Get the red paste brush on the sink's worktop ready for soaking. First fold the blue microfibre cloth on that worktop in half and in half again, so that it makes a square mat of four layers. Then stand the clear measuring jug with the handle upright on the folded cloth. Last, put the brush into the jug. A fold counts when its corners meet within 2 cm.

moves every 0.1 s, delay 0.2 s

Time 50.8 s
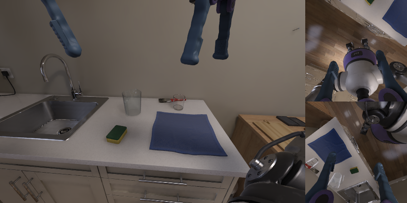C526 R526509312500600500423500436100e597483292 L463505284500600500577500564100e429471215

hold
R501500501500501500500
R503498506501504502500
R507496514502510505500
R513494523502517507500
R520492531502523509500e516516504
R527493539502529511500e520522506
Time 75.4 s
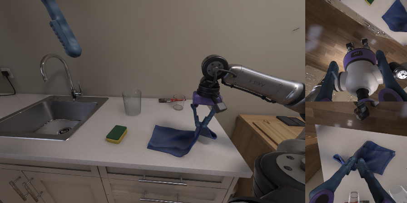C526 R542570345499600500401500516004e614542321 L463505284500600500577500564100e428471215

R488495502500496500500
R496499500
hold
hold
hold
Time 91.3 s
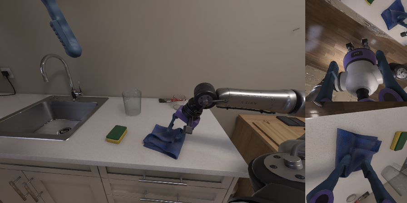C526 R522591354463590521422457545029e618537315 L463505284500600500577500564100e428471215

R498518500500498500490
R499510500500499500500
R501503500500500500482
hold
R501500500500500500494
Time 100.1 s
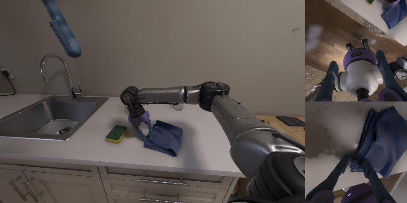C526 R494602361530595491591469472033e557545354 L463505284500600500577500564100e428471215

R504497499500500500490
R503498499500500500490
R503498499500500500495
R502499499500500500477
hold
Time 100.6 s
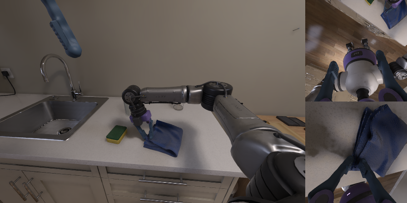C526 R496600360530595491591469472022e559545354 L463505284500600500577500564100e428471215

hold
hold
hold
R500492498
R499484495e498489500
R497485490e498484499 Le501500499
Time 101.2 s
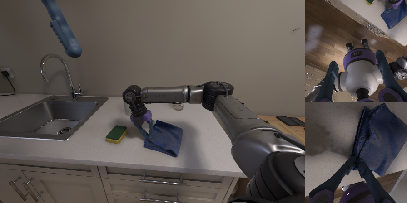C526 R496600360530595491591469472003e559544354 L463505284500600500577500564100e428471215

R496491487e496490500
R496500488e497498500
R497509491
R498513495
R500512500
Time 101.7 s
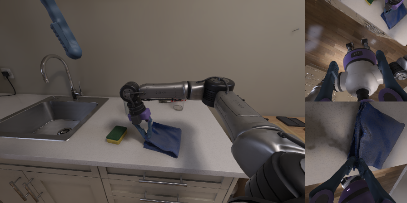C526 R494596355530595491591469472003e558540354 L463505284500600500577500564100e429471215

R500508501
hold
R500500500
hold
R500500500500500500522
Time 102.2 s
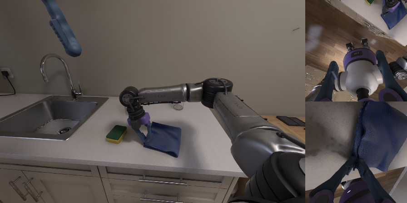C526 R494600354530595491591469472003e558542354 L463504284500600500577500564100e429471215

R498499501
R496499501
R494499502
R491500503
R489500503
R489499503
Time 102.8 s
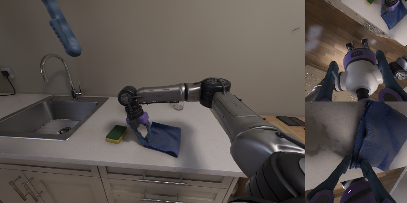C526 R491599355530595491591469472026e555541354 L463504284500600500577500564100e429471215

R489497503
R489495503500500501507
R491490506501500504500
R493484508503500507513
R494479511504500510500
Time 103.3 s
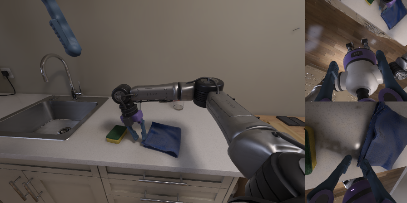C526 R486597357527596491592471472029e550540354 L463504284500600500577500564100e429471215

R493477512504500512500
R493480511503500511500
R494483508502500509500
R497490505502500505500
hold
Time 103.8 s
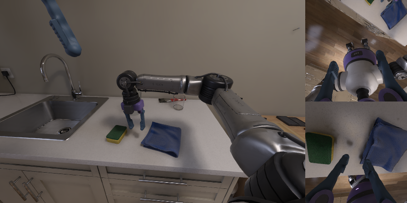C526 R482586363508600497595491470039e556537353 L463504284500600500577500564100e429471215

hold
hold
R503501497499494500496
R506502494499488500491
R509503491500482499500
R511504490500477499491
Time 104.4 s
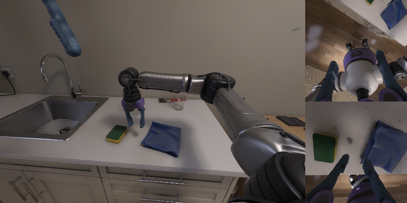C526 R483585362507600498597493476038e558538353 L463504284500600500577500564100e429471215

R512504489500475499500
R512504489500475499500
R512504489500475499500e510499498
R511503490500476499500e509499498
R509503492500480499500e509500498
